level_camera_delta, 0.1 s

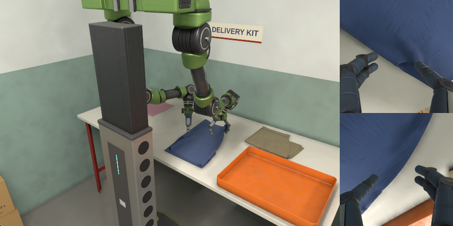R 291 818 1427, 3 100 2, 97 -3 25, 71, tips 0 -45 145, 12 44 147, -12 44 147. L 103 819 1502, 2 100 3, -10 3 -99, 72, tips 0 45 146, 12 -44 147, -12 -44 147. Base. Camera 1704, -1 43 90, 100 2 0

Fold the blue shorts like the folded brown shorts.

R491509489501479497501t500500500i500500500m500500500 L503509507503522498501t500500500i500500500m500500500 B500500500
